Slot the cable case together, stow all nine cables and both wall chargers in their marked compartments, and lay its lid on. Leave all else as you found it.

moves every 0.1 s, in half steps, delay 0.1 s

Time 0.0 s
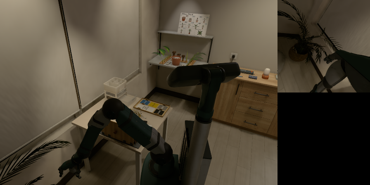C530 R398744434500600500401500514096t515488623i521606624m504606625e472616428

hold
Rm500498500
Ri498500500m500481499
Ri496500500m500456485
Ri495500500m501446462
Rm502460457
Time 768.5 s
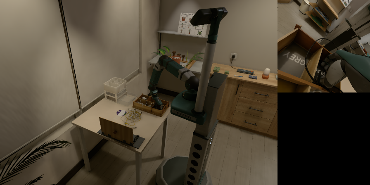C530 R549771644485599499568510428034t515526624i523576624m506573624e555637631

R498464503t501517495i500491499m500492498
R493456508t501512497i500493499m500493499
R486444513500498500500t499485503i501500501m500503502
R481438512m500506503
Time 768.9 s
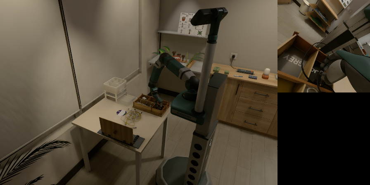C530 R548762646485599499569510428014t516538621i523569625m506566624e556629629

R486456508498498499500i501503501m500507502
R494484503t500494501i500501500m500502500
hold
Ri500499500m500499500
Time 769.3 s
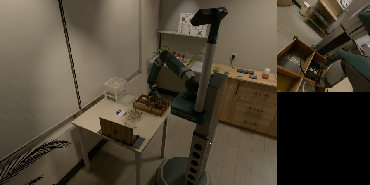C530 R546756647485599499569509429033t515523624i524571625m506571625e556625628

hold
R500492500
R500460500
R502428501501496503500
R509418501498482515500
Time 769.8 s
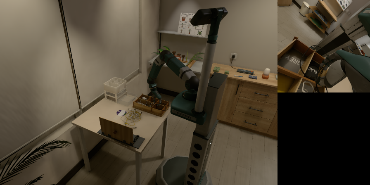C530 R546753647485599499569509429033t515523624i524570626m506571625e557623627

R519428504496464528500
R528456507494442543500
R533482510496426551500
R534498508499416553500
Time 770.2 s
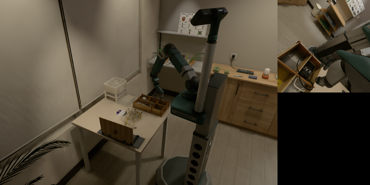C530 R549739648465593488584526452033t515523624i524570626m506571625e567606623

R532502509504410549500
R530504508507408543500
R527504509510406538500
R525504508513404533500
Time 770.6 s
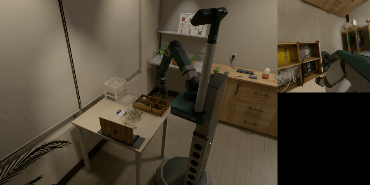C530 R555738649451580466585553501033t515523624i524570626m506571625e574603623

R523502509515404530500
R521502508516402523500
R520500505518402520500
R519500504520400514500
